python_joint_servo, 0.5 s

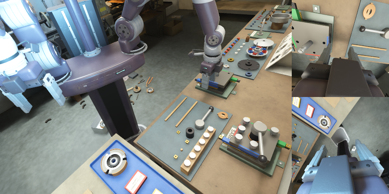R joints 4 -10 17 117 0 56 16, 330 -208 330, 0 0 -100, -34 -94 0, 94. L joints 39 32 22 104 -1 23 -18, 340 418 104, -2 0 -100, 34 -94 0, 56. Torso joints 792. Base. Camera 790 -48 613, -71 23 -67, 45 88 -16
right.servo_j([0.072, -0.176, 0.292, 2.045, 0.000, 0.979, 0.274])
right.gripper.move(0.094)
left.servo_j([0.681, 0.552, 0.387, 1.823, -0.021, 0.395, -0.317])
left.gripper.move(0.056)
torso.move(0.792)
base.move(0.000, 0.000, 0.000)

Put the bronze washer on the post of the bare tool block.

right.servo_j([0.073, -0.177, 0.292, 2.046, 0.001, 0.980, 0.274])
left.servo_j([0.473, 0.818, 0.299, 1.494, -0.002, 0.539, -0.160])
